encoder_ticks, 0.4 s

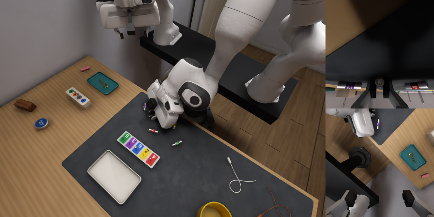R joints 88 -18 -59 131 -15 57 -191, 500 -140 254, 0 7 -100, 75 -66 -5, 80. L joints 39 36 -19 122 -55 -14 57, 603 54 15, 46 -23 -86, 45 89 0, 11. Camera 868 314 600, -45 -35 -82, -66 75 4
3044,1839,1377,3543,1882,2701,-130,80,2497,2457,1830,3435,1425,1894,2697,11

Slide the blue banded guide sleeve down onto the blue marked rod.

3043,1837,1378,3544,1881,2701,-129,80,2301,2361,2047,3438,1369,2068,2514,0
